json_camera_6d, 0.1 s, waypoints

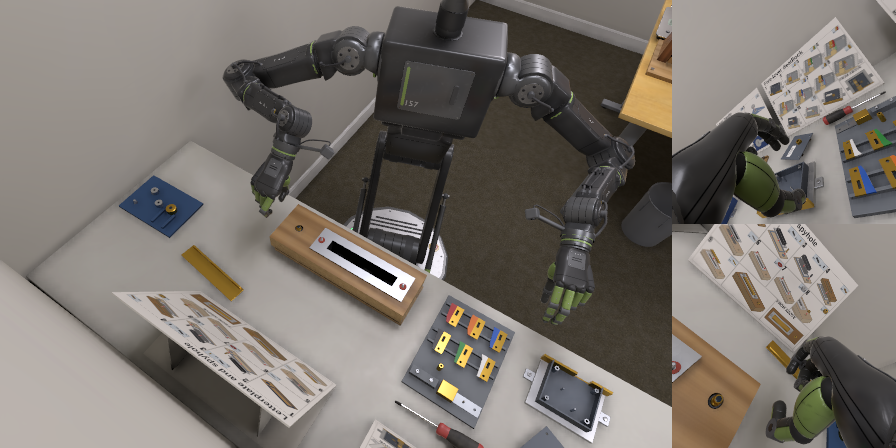R -154 -41 1063, -11 62 77, -47 65 -60, 22, tips 17 21 107, 16 73 108, 6 43 74, -10 40 66, -21 39 59. L 464 183 919, -17 88 44, 28 -39 88, 60, tips 15 -9 124, 23 -85 126, 6 -85 125, -10 -40 66, -22 -39 59. Base. Camera 1007, 3 -56 -83
{"right": {"position": [-0.154, -0.041, 1.063], "rotation": [0.877, 0.428, -0.216, -0.466, 0.653, -0.597], "gripper": 0.022, "thumb": [0.017, 0.021, 0.107], "index": [0.016, 0.073, 0.108], "middle": [0.006, 0.043, 0.074], "ring": [-0.010, 0.040, 0.066], "little": [-0.021, 0.039, 0.059]}, "left": {"position": [0.464, 0.183, 0.919], "rotation": [-0.945, -0.276, 0.175, 0.276, -0.389, 0.879], "gripper": 0.060, "thumb": [0.015, -0.009, 0.124], "index": [0.023, -0.085, 0.126], "middle": [0.006, -0.085, 0.125], "ring": [-0.010, -0.040, 0.066], "little": [-0.022, -0.039, 0.059]}, "base": [0.000, 0.000, 0.000]}

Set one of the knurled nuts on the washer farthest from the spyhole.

{"right": {"position": [-0.185, -0.053, 1.067], "rotation": [0.863, 0.455, -0.219, -0.484, 0.620, -0.618], "gripper": 0.024, "thumb": [0.017, 0.020, 0.107], "index": [0.016, 0.073, 0.108], "middle": [0.006, 0.043, 0.074], "ring": [-0.010, 0.040, 0.066], "little": [-0.021, 0.039, 0.059]}, "left": {"position": [0.465, 0.184, 0.919], "rotation": [-0.945, -0.276, 0.173, 0.275, -0.389, 0.879], "gripper": 0.061, "thumb": [0.015, -0.010, 0.124], "index": [0.023, -0.085, 0.126], "middle": [0.006, -0.085, 0.125], "ring": [-0.010, -0.040, 0.065], "little": [-0.021, -0.039, 0.059]}, "base": [0.000, -0.001, 0.001]}
